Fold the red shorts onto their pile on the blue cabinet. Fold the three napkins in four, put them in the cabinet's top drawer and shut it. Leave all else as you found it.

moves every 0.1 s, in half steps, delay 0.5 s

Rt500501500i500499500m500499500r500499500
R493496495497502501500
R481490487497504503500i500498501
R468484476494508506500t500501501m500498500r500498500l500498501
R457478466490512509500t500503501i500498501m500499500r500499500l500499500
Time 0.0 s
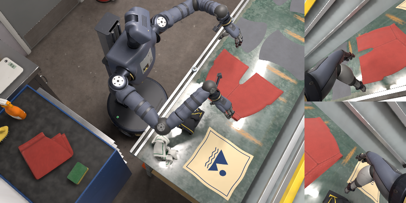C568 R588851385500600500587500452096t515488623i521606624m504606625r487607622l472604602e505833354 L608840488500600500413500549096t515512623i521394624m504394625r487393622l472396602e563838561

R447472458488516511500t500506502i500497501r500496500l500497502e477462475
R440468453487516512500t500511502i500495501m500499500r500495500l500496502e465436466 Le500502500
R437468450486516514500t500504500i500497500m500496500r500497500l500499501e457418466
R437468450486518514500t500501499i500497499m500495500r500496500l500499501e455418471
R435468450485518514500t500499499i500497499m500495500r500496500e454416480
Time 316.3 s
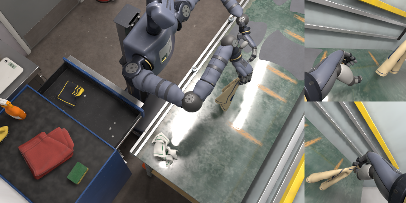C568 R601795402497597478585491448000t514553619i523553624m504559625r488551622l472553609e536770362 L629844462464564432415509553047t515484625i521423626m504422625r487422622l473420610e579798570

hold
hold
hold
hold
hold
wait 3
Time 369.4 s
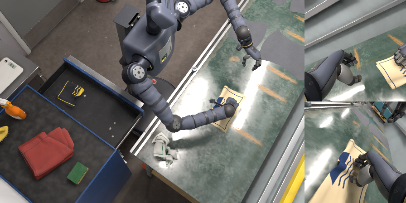C568 R606891401501600500554499584039t515521624i521575625m504576625r487576622l473578609e520834357 L637852452495596473413509548041t514481624i521425625m504425625r487425622l472423609e594803554

Rt502525495i499490498m500496499
Ri499490498m500495499r500498500l500498500
Rt501512497i500492499m500495500r500497500l500497500
R497506497t500503500i500496500r500496500l500495500
R499508497t499497502i500499501r500495500l500495500
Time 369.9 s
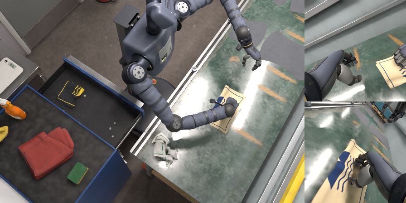C568 R606891401501600500554500584042t515519624i521575625m504575625r487574622l473576609e521834358 L637852452495596473413509548041t514481624i521425625m504425625r487425622l472423609e594803554

Rt499494503m500499501r500495500l500495500
Rt499493503i500501501
Ri500502501l500498500
Rt500494502i500503501r500501500l500501500
Rt499491502i500504501m500502501r500504500l500503500
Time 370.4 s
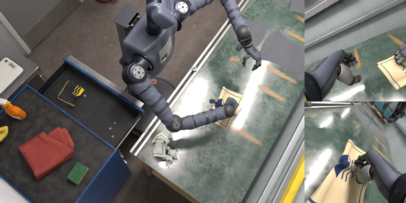C568 R606891401501600501554499584011t517541620i521565623m504568624r487569622l473571609e520834358 L637852452495596473413509548041t514481624i521425625m504425625r487425622l472423609e594803554

Rt499489502i501505501r500505500l500505500
Rt499489502i501505501m500503501r500504500
Rt500489502i501505501l500503500
R497510497t500492502i500501501m500500501r500499500l500499500
R497510497t500493501m500499501
R497510497t501502500i500499500m500499500r500495500l500495500
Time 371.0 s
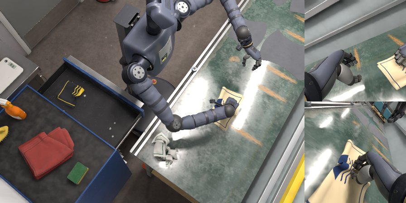C568 R606891402501600501554499584019t515533623i520566624m504568624r487567622l472569609e521834358 L637852452495596473413509548041t514481624i521425625m504425625r487425622l472423609e594803554

R497510497t501510498i500495499m500498499r500495500l500495500
Rt502516496i500493498m500497498
Rt502520494i499491497m500495498
Ri499492498r500499500l500499500
Rt501509497m500497500r500499500l500499500
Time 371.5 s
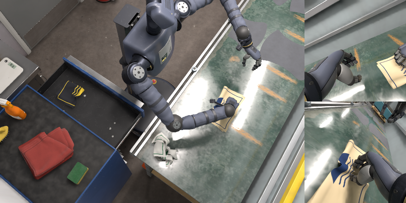C568 R606891402501600500554499584028t515526624i521569626m504569626r487568622l472570609e521834358 L637852452495596473413509548041t514481624i521425625m504425625r487425622l472423609e594803554

Rm500498500r500498500l500498500
R499506497t500505499i500495499m500497500r500498500l500498500
R499508497r500497500l500497500
Rt500504499
R499510497t500505498i500494499m500498500r500498500l500498500
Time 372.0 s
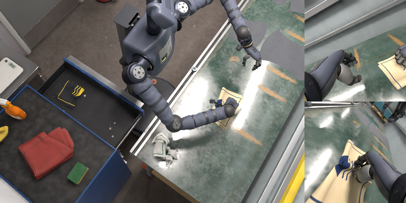C568 R606891401501600501554499584002t517545619i520560623m504564623r488564622l472566609e520834358 L637853452495596473413509548041t514481624i521425625m504425625r487425622l472423609e594803554

Rt500507498m500497500r500498500
Rl500499500
R499510497t501508497i500493498m500497499l500498500
Rt501509497i500492498m500496499r500498500
R499508497
hold
Rt500510496i500491497m500496499r500499500l500498500
Rr500499500
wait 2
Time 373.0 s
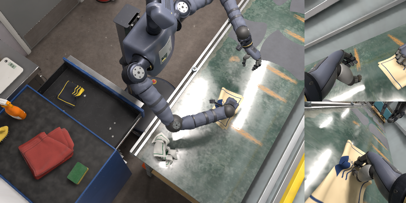C568 R606891401501600501554499584000t517546621i521559624m504560624r488558622l472560609e520834358 L637852452495596473413509548041t514481624i521425625m504425625r487425622l472423609e594803554

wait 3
R498500499 L500500500
R498486499 L499498502
R500468500499498502500i499490497r500499500 L499494504
R500452500t500511496 L498490506
R500444500m501495498 L497490508
R500438500l501499500 L497490508
R497436501t501511495i500489496r500499500 L497488508502500501500
R498438499m500494498 L497488508503500499500
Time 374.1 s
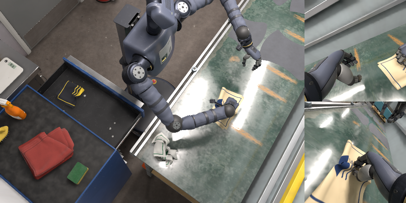C568 R606890401500600500554500584000t517546621i521560625m504560625r488556622l472558609e520833357 L637852452495596473413509548041t514481624i521425625m504425625r487425622l472423609e594803554

R497438501l500499500 L497488508
R497438501e505466485 L497488509503500499500
R495438502t500512495e505464485 L494486511
R490438503e502472488 L493484514503500499500
R485436505500502500500 L490480516505500498500
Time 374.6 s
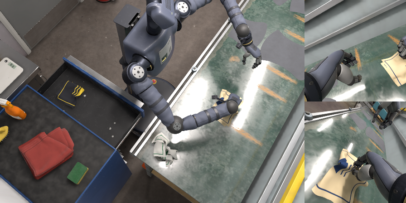C568 R606877401500600500553500585000t517546621i521560625m504560625r488555622l472557609e521828354 L637850454495596474413509548041t514481624i521425625m504425625r487425622l472423609e593802556

R480438503i499488496 L489480519505500498500
R477440505 L488480521505500498500
R475442504 L486482521
R473446505r500499500 L487482519503500497500
R473450505 L490482518505500498500
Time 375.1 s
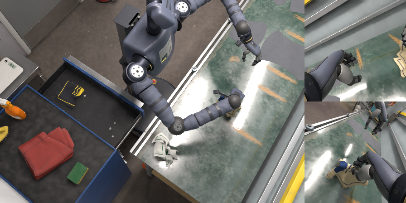C568 R605860402500600500553500585000t517546622i521560625m504559625r488554622l473556609e522820350 L636846456496597476413509548041t514481624i521425625m504425625r487425622l472423609e592800558

R470452502 L491484518
R466456501 L492484516504500499500
R462458499499502502500 L490484516505500498500
R457458495 L490484518
R453460494e473478475 L492486516503498497500
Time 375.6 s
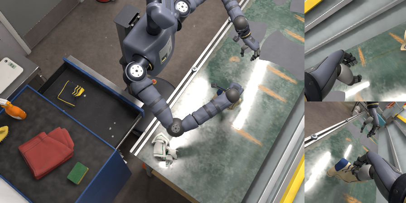C568 R599842403500600500554500584000t517546622i521560625m504559625r488554622l473556609e520813346 L633841462499598480413509548041t514481624i521425625m504425625r487425622l472423609e588797562

R449462495 L492486516
R446464491 L492484516504500499500
R444466491 L492484516504500499500
R444472491 L493488514503500497500
R448476490 L493490513503500497500
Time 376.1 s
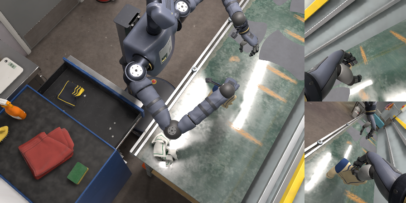C568 R589830403500600500555501583000t517546622i521560625m504559625r488554622l473556609e516809341 L630836467500599483413509549041t514481624i521425625m504425625r487425622l472423609e585795565

R458482492 L495492509
R472488494 L498494506502500501500
R486494497 L499496504
R496498499
hold
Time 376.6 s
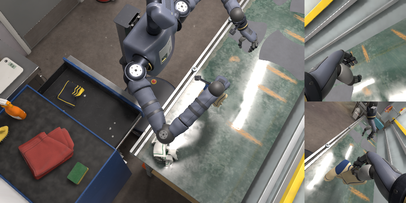C568 R574820401500600499555501583000t517546622i521560625m504559625r488554622l473556609e507804335 L628833472503599487413509548041t514481624i521425625m504425625r487425622l472423609e582793568

hold
hold
hold
hold
hold
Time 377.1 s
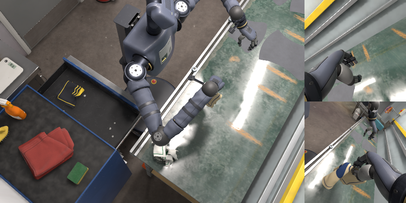C568 R568817400499600500555501584000t517546622i521560625m504559625r488554622l473556609e502803333 L628831473503599488413509548041t514481624i521425625m504425625r487425622l472423609e581793569

hold
hold
hold
hold
hold
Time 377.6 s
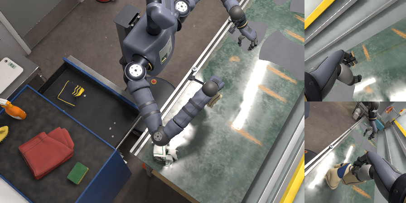C568 R568817400499600500555501584000t517546622i521560625m504559625r488554622l473556609e502803333 L628831473503599488413509548041t514481624i521425625m504425625r487425622l472423609e581793569

hold
L500500500
hold
hold
hold
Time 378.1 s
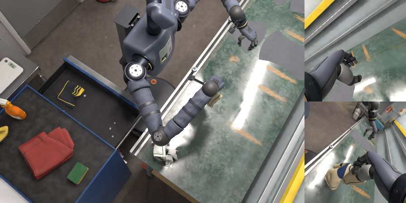C568 R568817400499600500555501584000t517546622i521560625m504559625r488554622l473556609e502803333 L628831473503599488413508548041t514481624i521425625m504425625r487425622l472423609e581793569

hold
hold
hold
hold
hold
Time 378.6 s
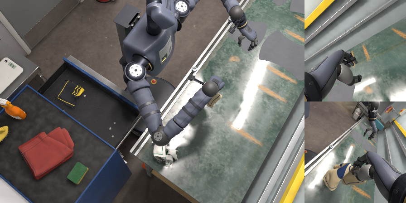C568 R568817400499600500555501584000t517546622i521560625m504559625r488554622l473556609e502803333 L628831473503599488413508548041t514481624i521425625m504425625r487425622l472423609e581793569

hold
hold
hold
hold
hold
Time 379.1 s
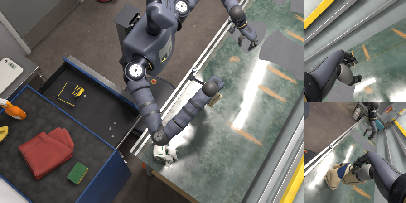C568 R568817400499600500555501584000t517546622i521560625m504559625r488554622l473556609e502803333 L628831473503599488413508548041t514481624i521425625m504425625r487425622l472423609e581793569

hold
hold
hold
hold
hold
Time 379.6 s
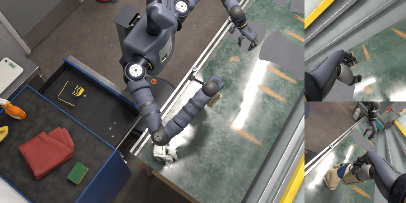C568 R568817400499600500555501584000t517546622i521560625m504559625r488554622l473556609e502803333 L628831473503599488413508548041t514481624i521425625m504425625r487425622l472423609e581793569

hold
hold
hold
hold
hold
hold
